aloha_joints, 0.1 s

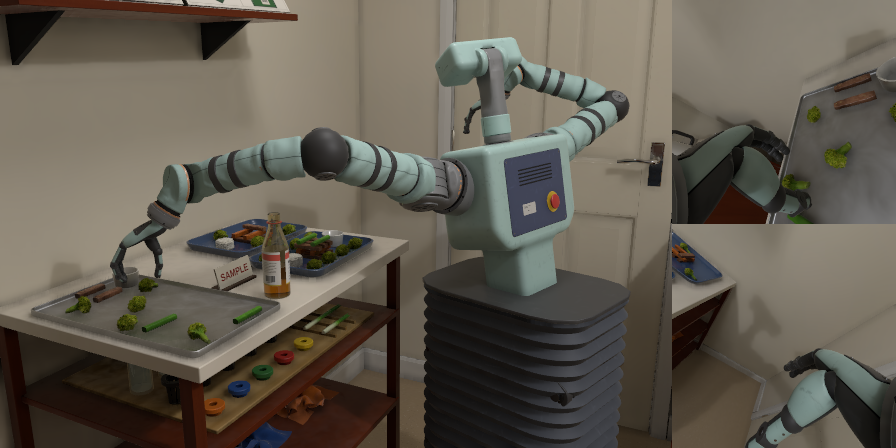R joints 98 124 -49 131 -99 94 -168, 354 -340 277, 0 0 -100, 100 0 0, 81, tips 13 -10 103, 18 89 104, 3 90 105. L joints 76 118 -91 77 102 -56 68, 363 758 96, 1 -1 -100, -41 -91 1, 50, tips 13 -8 104, 20 -71 105, 6 -71 105. Torso joints 196. Base. Camera -819 1306 508, 72 -65 -25, -67 -74 -2
[1.334, 2.068, -1.586, 1.351, 1.786, -0.978, 1.180, 0.63, 0.013, -0.008, 0.104, 0.020, -0.071, 0.105, 0.006, -0.071, 0.105, 1.703, 2.161, -0.848, 2.293, -1.723, 1.638, -2.940, 1.00, 0.013, -0.010, 0.103, 0.018, 0.089, 0.104, 0.003, 0.090, 0.105, 0.196, 0.000, 0.000, 0.000]

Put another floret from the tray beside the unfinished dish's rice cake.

[1.311, 2.064, -1.658, 1.200, 1.930, -0.878, 0.941, 0.63, 0.013, -0.008, 0.104, 0.020, -0.071, 0.105, 0.006, -0.071, 0.105, 1.702, 2.159, -0.848, 2.293, -1.724, 1.639, -2.940, 1.00, 0.013, -0.010, 0.103, 0.018, 0.089, 0.104, 0.003, 0.090, 0.105, 0.196, 0.000, 0.000, 0.000]
